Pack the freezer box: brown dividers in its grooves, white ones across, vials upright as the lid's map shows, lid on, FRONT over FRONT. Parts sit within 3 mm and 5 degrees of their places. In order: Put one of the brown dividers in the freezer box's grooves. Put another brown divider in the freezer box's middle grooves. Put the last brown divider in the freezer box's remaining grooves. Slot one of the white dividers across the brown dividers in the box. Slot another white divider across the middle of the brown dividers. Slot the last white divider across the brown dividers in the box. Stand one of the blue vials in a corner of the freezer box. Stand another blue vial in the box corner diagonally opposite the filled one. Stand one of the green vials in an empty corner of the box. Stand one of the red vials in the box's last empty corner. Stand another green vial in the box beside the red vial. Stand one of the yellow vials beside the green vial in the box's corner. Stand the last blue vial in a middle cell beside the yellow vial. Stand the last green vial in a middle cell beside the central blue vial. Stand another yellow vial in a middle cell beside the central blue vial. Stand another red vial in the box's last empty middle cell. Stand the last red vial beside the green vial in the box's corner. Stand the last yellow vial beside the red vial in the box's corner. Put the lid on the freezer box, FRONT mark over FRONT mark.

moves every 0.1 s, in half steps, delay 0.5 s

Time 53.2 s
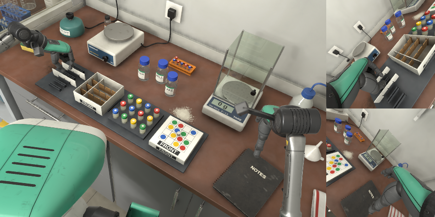C549 R574645358500600500529500596096t515488623i521606624m504606625r487607622l472604602e571662282 L417685456505600501423505436004t515467624i515439626m506457574r490460566l479461560e346661379

L501508498
L501502498
hold
L500500500
hold
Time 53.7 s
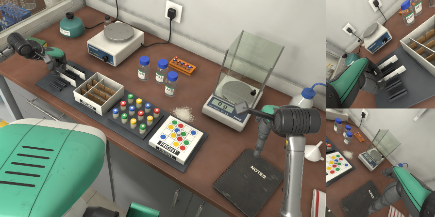C549 R574645358500600500529500596096t515488623i521606624m504606625r487607622l472604602e571662282 L411694459502600503447503415004t515467624i515439626m507457574r490459566l479461560e342662375

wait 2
L500500500500502500500t500496501i501507500
L500500500500504500500
L500498500500506500500t500495500i501508499
L500498500t500494499i501506499
Lt500494500
L500500500500498500500t501496498i501505498r500500499l500500499
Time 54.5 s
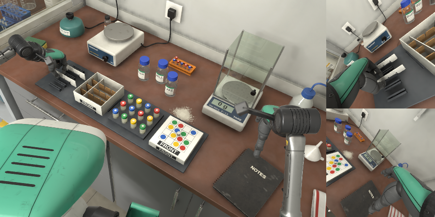C549 R574645358500600500529500596096t515488623i521606624m504606625r487607622l472604602e571662282 L411695459502600502447503415003t515466624i515439626m507457574r490459566l479461560e341663375

L500500500500496500500t501493497i501508497m500500497r500500497l500500497
L500498500500496500500
L500492500t500492498i501508498m500500497r500500497l501500497
L500484500m500500497r500500497l501499497
L499466497t501492498m500500497
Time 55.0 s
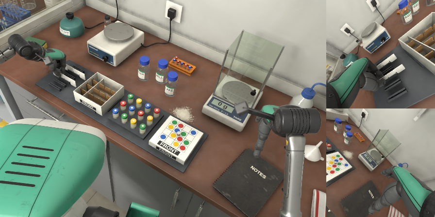C549 R574645358500600500529500596096t515488623i521606624m504606625r487607622l472604602e571662282 L411695459502600502444503417000t515461625i517447626m507457574r490459566l479461560e342663375

L501450498500502500500m500500497r499500497l500500498
L507434495501512498500m500500497l500500498
L519432490501526498500
L540448482501546498500m500499498r500499498l500499499e523480516
L561472473499560497500e529484521
